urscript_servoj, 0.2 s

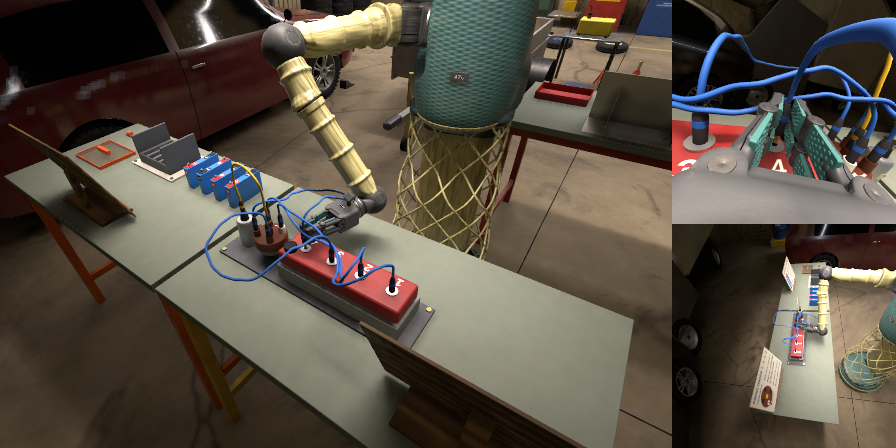R joints 97 25 32 108 6 105 146, 802 -257 164, 88 -47 0, -47 -88 0, 14. Torso joints 828. Camera 1478 141 815, -71 -33 -63, -40 92 -4
servoj([1.6994, 0.4328, 0.5594, 1.8918, 0.1133, 1.8292, 2.5548])
rq_move(224)
set_torso([0.828])

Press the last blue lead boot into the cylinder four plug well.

servoj([1.6912, 0.4315, 0.5586, 1.8851, 0.1098, 1.8271, 2.5573])
rq_move(255)
